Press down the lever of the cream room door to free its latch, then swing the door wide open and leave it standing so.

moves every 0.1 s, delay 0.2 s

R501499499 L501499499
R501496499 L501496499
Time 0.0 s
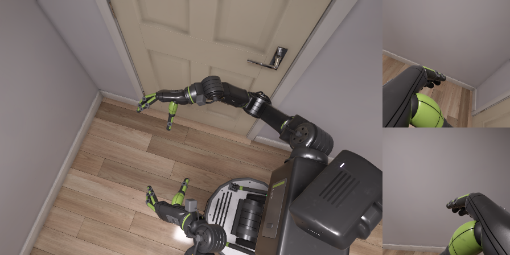C570 R466713330445560442417469546096t515488623i521606624m504606625r487607622l472604602e564749357 L480710272494561579597483520096t515512623i521394624m504394625r487393622l472396602e480707176

R501489499e499491500 L501489499e500491500
R501481499e500482500 L501481499e500483500
R501475499e499477500 L501476499e500478500
R501476499e499478501 L501476499e500478500
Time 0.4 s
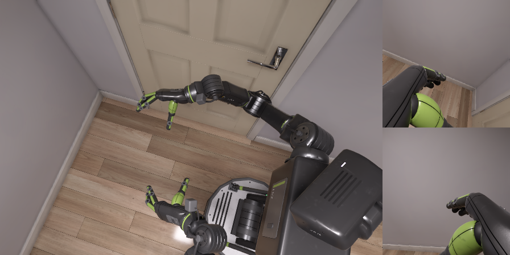C570 R466709330445560442417469546096t515488623i521606624m504606625r487607622l472604602e563747357 L480707272494561579597483520096t515512623i521394624m504394625r487393622l472396602e479705176

R501478499e499479500 L501478499e500479500
R501484499e502483498 L501484500e501483498
hold
R501498499
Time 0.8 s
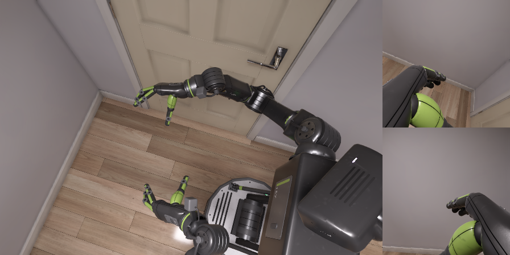C570 R466700330445560442417469546096t515488623i521606624m504606625r487607622l472604602e563737357 L480697272494561579597483520096t515512623i521394624m504394625r487393622l472396602e479695176

hold
hold
hold
hold
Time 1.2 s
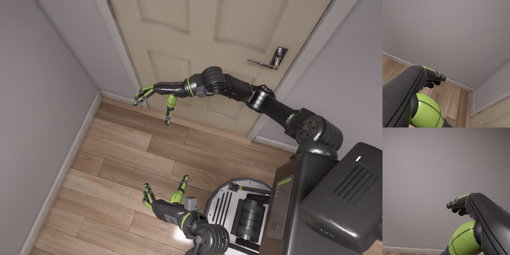C570 R466699330445560442417469546096t515488623i521606624m504606625r487607622l472604602e564735357 L480696272494561579597483520096t515512623i521394624m504394625r487393622l472396602e479693176

Rt517509502i501507497m500503500r500501500
Rt548539497i502520490m500516497r499508497l499502499
Rt560569479i504529482m500529491r498521491l496506496
Rt539589459i505532475m500538481r496526486l492512490
Rt501581455i504520482m500530481r496527481l490514487
Rt482552468i502510489m501516488r497517486l492514486
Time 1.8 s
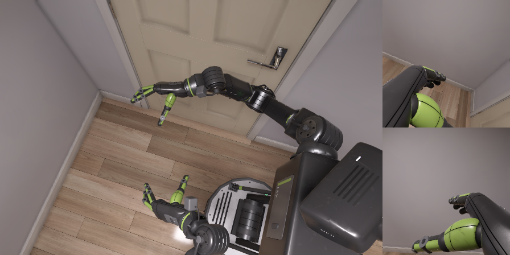C570 R466699330445560442417469546087t560520621i523622616m504622623r487615619l471606601e564735357 L480696272494561579597483520096t515512623i521394624m504394625r487393622l472396602e479693176

Rt481526484i501503497m501505495r499506495l495507492
Rt490507497i499494504m500497502r500499501l498503497
Rt498500501i498472512m500479512r501488509l499501498
Rt502497504i497451509m500455514r502467513l502485508
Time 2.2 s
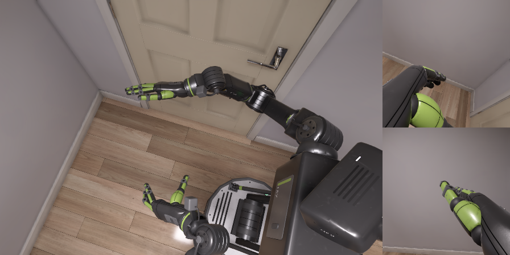C570 R466699330445560442417469546030t562600575i526640601m504651605r483642601l461620589e564735357 L480696272494561579597483520096t515512623i521394624m504394625r487393622l472396602e479693176

Rt503496503i498450497m500447504r503450506l506463509
Rt503496503m500457494r503452496l507456502
Rm500476492r502472493l504468495
Rt502498502l502485495
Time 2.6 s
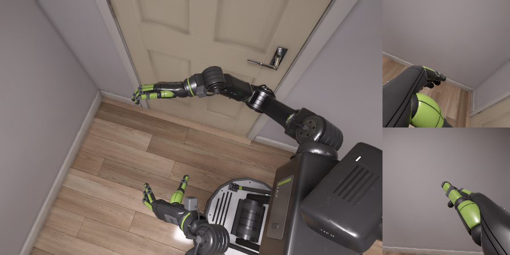C570 R466699330445560442417469546000t562599577i524593612m504608619r485608615l463604598e564735357 L480696272494561579597483520096t515512623i521394624m504394625r487393622l472396602e479693176

Rt502498501r500496498l500494498
R502499500499499500500l501496498 L501499497
R507499500496495499500r500498498 L499497489498499498500
R513499499492490499500 L497496480495498496500
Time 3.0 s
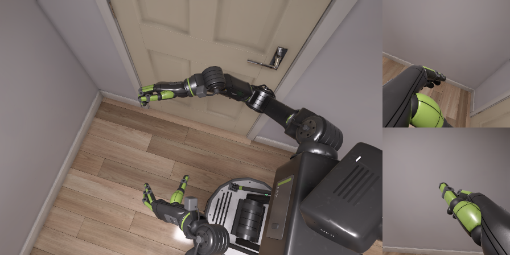C570 R466699330445560442417469546000t564596580i523581605m504584611r487580608l468571593e564735357 L480696272494561579597483520096t515512623i521394624m504394625r487393622l472396602e479693176

R521497498487485499500 L497496474494498494500
R527495497484481500500 L498496473495498493500
R533491495482478503500e512510494 L499496477497498495500
R537489493481477505500e509515487 L499497484498499497500
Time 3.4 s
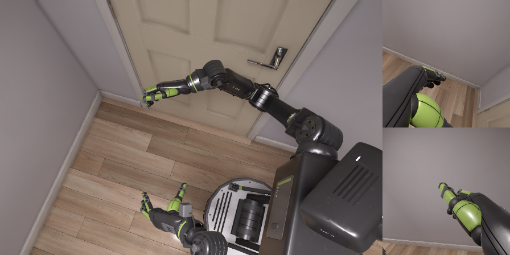C570 R471699329455553428411475537000t564596580i523581605m505584611r487578606l469568591e568735358 L479696265496566575595479523096t515512623i521394624m504394625r487393622l472396602e481691170

R540489492480476507500 L500498492
R542489493480475508500
R544489494481475508500 L501499499
R545490495481476508500
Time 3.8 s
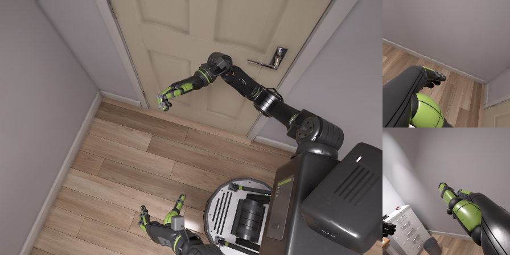C570 R488694326481526405404475512000t565596580i523581605m505584611r487578606l469568591e573741354 L478695257498569573593475526096t515512623i521394624m504394625r487393622l472396602e484689164

R546492496481475508500
R546493497481475508500
R546495499482475508500
R545497501482474508500
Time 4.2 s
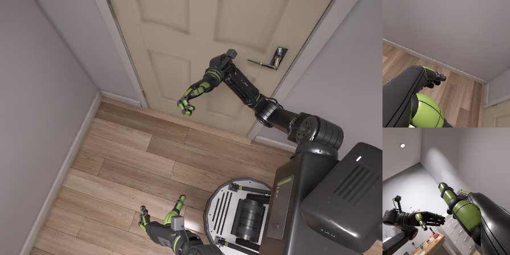C570 R506689324511501401407464490000t565596580i523581605m505584611r487578606l469568591e575748346 L478695257499569572593475526096t515512623i521394624m504394625r487393622l472396602e484689164

R544500504482473507500
R542502506483473506500
R540503508483473505500
R538505510483472505500
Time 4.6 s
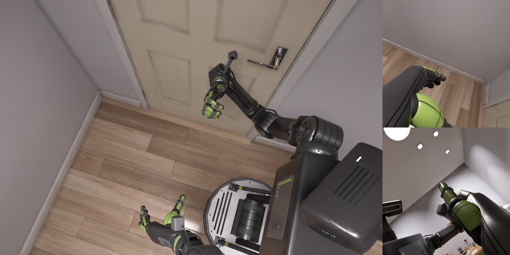C570 R530687325552476418423445467000t565596580i523581605m505584611r487578606l469568591e575753336 L478695257498569573593475526096t515512623i521394624m504394625r487393622l472396602e484689164

R535507513484472505500
R532508516484472504500e512506484
R529510519484472504500e518504491
R526511521483473504500e521503494
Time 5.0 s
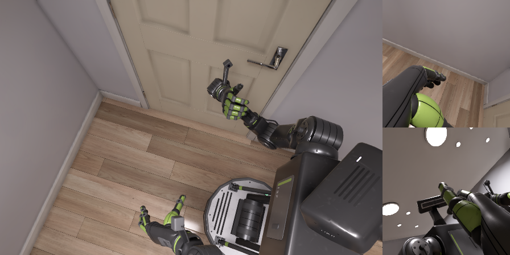C570 R548689332581464453444430457000t565596580i523581605m505584611r487578606l469568591e578757326 L478695257498569573593475526096t515512623i521394624m504394625r487393622l472396602e484689164

R522513524483473504500e519504491
R520514526482473504500e518504487
R517516529481475503500
R515517531480476503500
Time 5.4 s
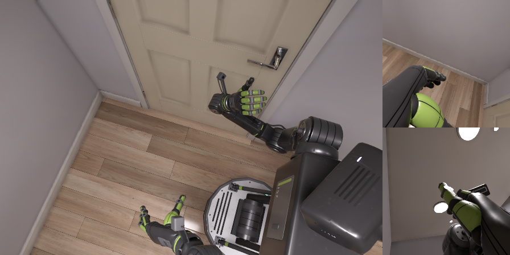C570 R560694343593463499466416458000t565596580i523581605m505584611r487578606l469568591e587759322 L478695257499569573593475526096t515512623i521394624m504394625r487393622l472396602e484689164

R512520534479476503500
R510522536478477503500e524499490
R508523537477478502500e525497492
R506525537477479502500e528495498
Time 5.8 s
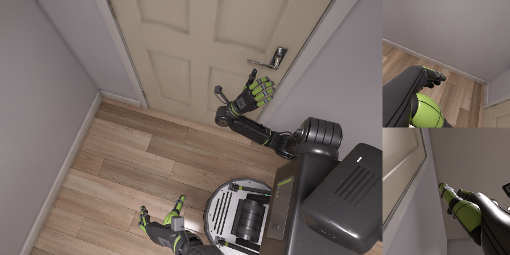C570 R566703359587474542483404477000t565596580i523581605m505584611r487578606l469568591e596760315 L478695257499569573593475526096t515512623i521394624m504394625r487393622l472396602e484689164

R505527537476480502500e530493501
R504528537475480501500e529492499
R503528536475480501500e529491498
R502526533475480502500e528490500
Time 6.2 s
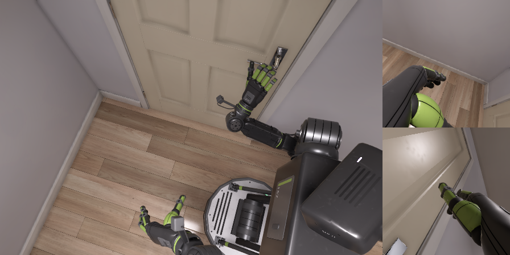C570 R568713375572494570488401504000t565596580i523581605m505584611r487578606l469568591e608758314 L478695257499569573593475526096t515512623i521394624m504394625r487393622l472396602e484689164

R500524529476480502500e528488503
R498521525477480502500e527486506
R496514519481482502500e524486508
R495508513485485503500e520487510
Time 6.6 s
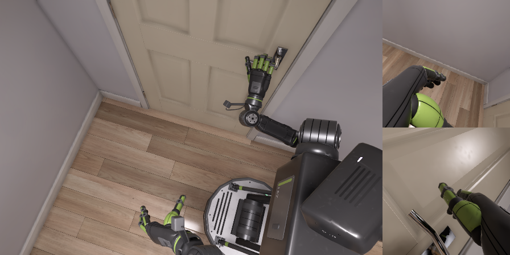C570 R568727391548526584484409537000t565596580i523581605m505584611r487578606l469568591e621754314 L478695257499569573593475526096t515512623i521394624m504394625r487393622l472396602e484689164

R495503508490488502500e515489509
R496500504494491502500
R498499501497496501500
R499499500499499500500
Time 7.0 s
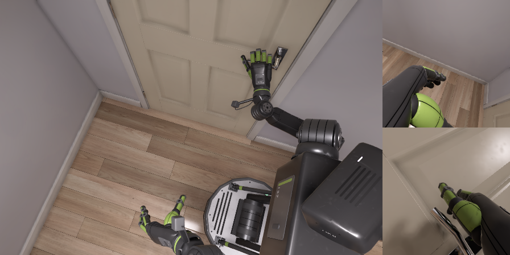C570 R565735399524551583474421556000t565596580i523581605m505584611r487578606l469568591e630748318 L478695257498569573593475526096t515512623i521394624m504394625r487393622l472396602e484689164

hold
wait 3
R501499500
R502498500
hold
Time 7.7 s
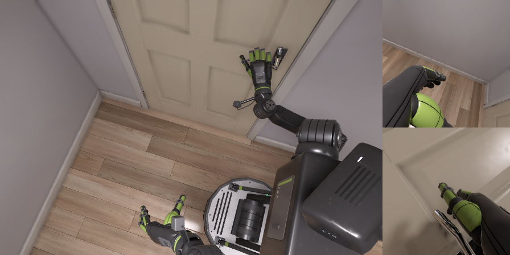C570 R564735400521553582473423557000t565596580i523581605m505584611r487578606l469568591e631747319 L478695257498569573593475526096t515512623i521394624m504394625r487393622l472396602e484689164

hold
hold
R505505503497500500500
R509511506494500500500
R507517503494501500500
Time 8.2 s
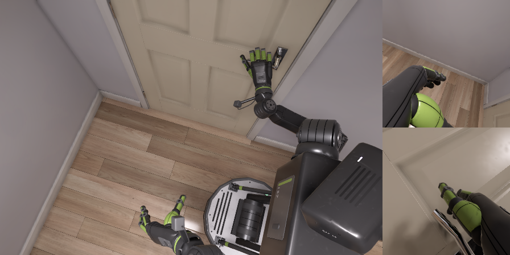C570 R565734400521553582473423557000t565596580i523581605m505584611r487578606l469568591e631747319 L478695257498569573593475526096t515512623i521394624m504394625r487393622l472396602e484689164

R504522499494502499500
R503522497494502495500 L500499499
R504519496495501489500
R507517495494501485500
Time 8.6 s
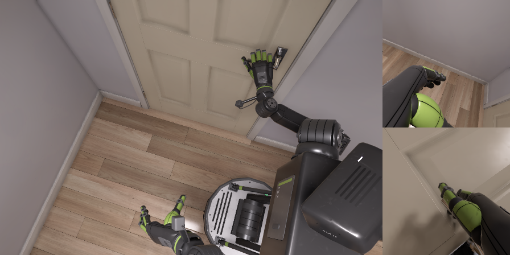C570 R567742401522560577473428564000t565596580i523581605m505584611r487578606l469568591e633746317 L478695257498569573593475526096t515512623i521394624m504394625r487393622l472396602e484689164

R510517495493501483500i500498500
R512515496494500482500
R514514496494500481500i500497500
R516514496494500481500i500496500
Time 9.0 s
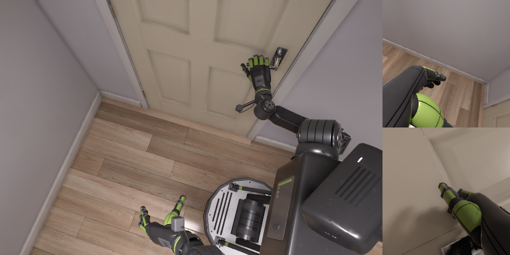C570 R570749399535561571461441570000t565596580i523583605m505584611r487578606l469568591e634745319 L478694257498569573593475526096t515512623i521394624m504394625r487393622l472396602e484689164

R517513495494500481500
R516510495494500483500
R515508495495500485500i500495500
R508506488497502491500
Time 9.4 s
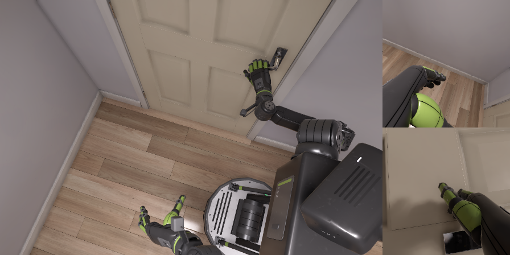C570 R575754397549556567449457574000t565596580i523582605m505584611r487578606l469568591e637742321 L478695257498569573593475526096t515512623i521394624m504394625r487393622l472396602e484689164

R500505480498504496500
R492505471499504500500i500493501
R486503465501503503500i501492501
R480500467503500508500
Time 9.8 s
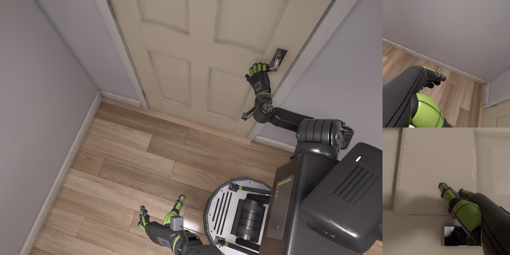C570 R577755393559552562446469578000t565596580i522583604m505584611r487578606l469568591e635743322 L477695257499569572593475526096t515512623i521394624m504394625r487393622l472396602e484689164

R477497472505498513500i501493500
R475494476506498516500
R475493478507497516500
R476492479508497515500
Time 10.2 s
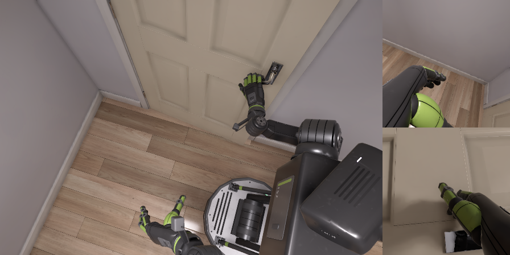C570 R568754380553556563452459577000t565596580i523579605m505584611r487578606l469568591e628750315 L478695257499569573593475526096t515512623i521394624m504394625r487393622l472396602e484689164

R476491480509497515500
R476490481509497514500i500498500e488506495
R478490482509497513500i500499500e488505502
R481491485508498511500e489504508
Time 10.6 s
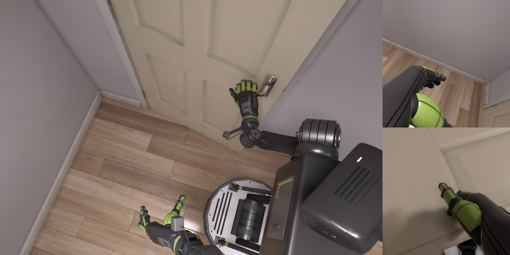C570 R557751372539559571460442571000t565596580i523578605m505584611r487578606l469568591e622754310 L478695257498569573593475526096t515512623i521394624m504394625r487393622l472396602e484689164

R485492488507498509500i500500499e490503507
R490494491506499507500i500501500
R493496494504499505500i500501500
R497498498i500501500
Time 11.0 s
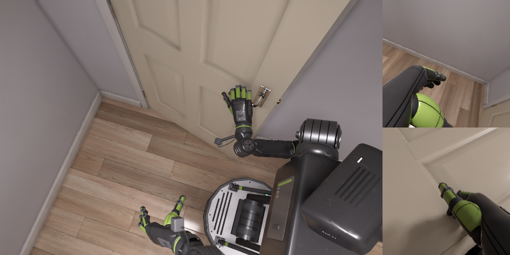C570 R547746365526555579470427561000t565596580i523578605m505584611r487578606l469568591e617756312 L478694257498569573593475526096t515512623i521394624m504394625r487393622l472396602e484689164

R500499500
hold
hold
R502491502
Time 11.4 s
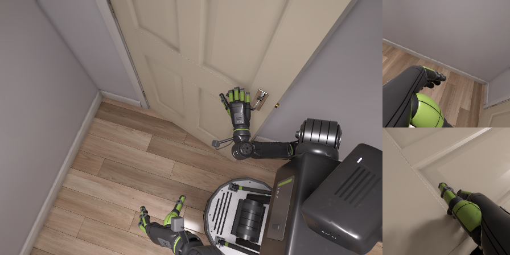C570 R544745363522553582473422557000t565596580i523580605m505584611r487578606l469568591e615756311 L478694257498569573593475526096t515512623i521394624m504394625r487393622l472396602e484689164

R502481502
R500473500i500501500
R497472496501499500500
R487481489502493499500
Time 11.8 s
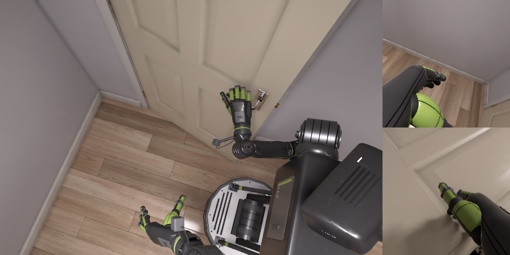C570 R544741363522553582473422557000t565596580i523580605m505584611r487578606l469568591e614757312 L478694257498569573593475526096t515512623i521394624m504394625r487393622l472396602e484689164

R478492482502486498500
R477501474503480498500e511495509
R480508468504476498500e524490514
R492516466504475498500e538482518
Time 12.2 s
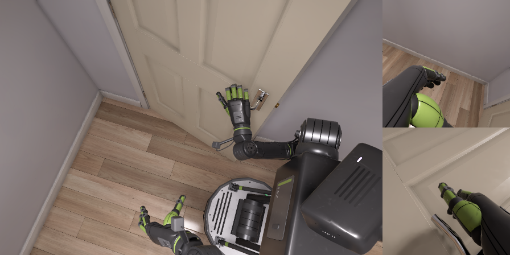C570 R538733359514551585466422553000t565596580i523581605m505584611r487578606l469568591e610758312 L478695257498569573593475526096t515512623i521394624m504394625r487393622l472396602e484689164

R505525465504475499500e547472524
R519533467504475500500e552461532
R531538472503477501500e548454537
R540540478502479501500e538452537
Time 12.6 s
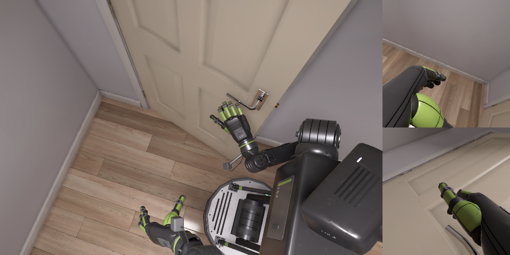C570 R532740344483545588448420531000t565596580i523581605m505584611r487578606l469568591e625750320 L478694257499569573593475526096t515512623i521394624m504394625r487393622l472396602e484689164

R544539485502482501500e525457533
R547537492501485501500e516463529
R550536497500487502500e510470523
R552534503500488502500e506476518
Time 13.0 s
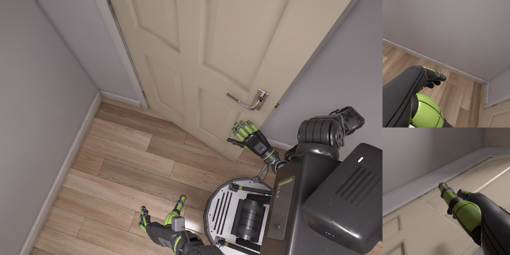C570 R547756333455541579442419509000t565596580i523581605m505584611r487578606l469568591e642730335 L478694257498569573593475526096t515512623i521394624m504394625r487393622l472396602e484689164

R552532508499490502500e503482513
R551530514498491502500
R550528519498492502500
R548526525497493502500
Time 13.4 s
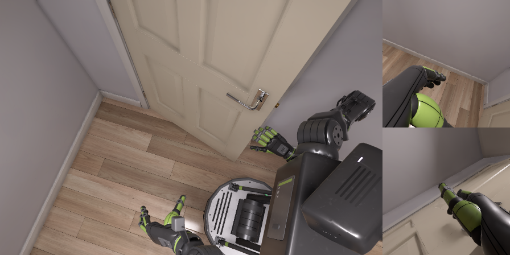C570 R569772333439539569444417498000t565596580i523581605m505584611r487578606l469568591e645719344 L478694257498569573593475526096t515512623i521394624m504394625r487393622l472396602e484689164

R546524531496494502500
R541521539495496502500
R534518545493497502500
R522515552491499501500
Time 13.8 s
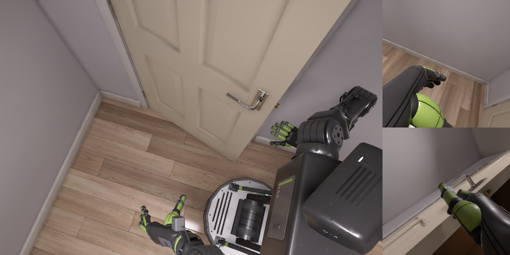C570 R590784343429540558448415495000t565596580i523581605m504584611r487578606l469568591e645717346 L478694257498569573593475526096t515512623i521394624m504394625r487393622l472396602e484689164

R507512556490501500500
R487508554490502499500e485497520
R471504548489503499500e482493524
R465502534490504498500e485491521
